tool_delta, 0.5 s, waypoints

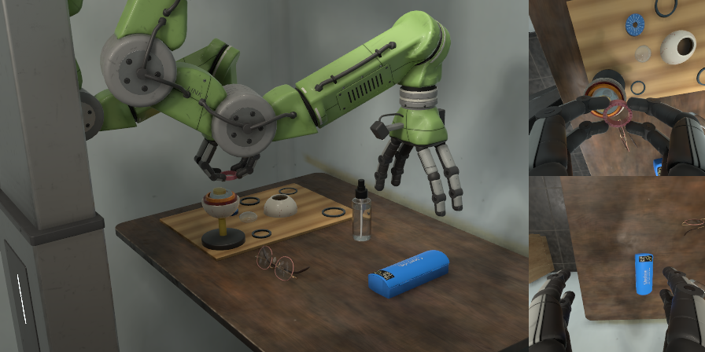R 230 450 1185, 0 100 0, -52 0 85, 126, tips 18 -74 147, 18 74 147, -18 74 147, -18 -74 147. L -104 529 1535, 1 100 1, 93 -1 36, 21, tips 18 20 129, 18 -17 129, -18 -18 130, -18 20 131. Base. Camera 679, -2 33 95, 100 5 0

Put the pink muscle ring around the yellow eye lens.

R500500500500500500500 L499479499501500500485t500499499i500504498m500507497r500490495 B500500500
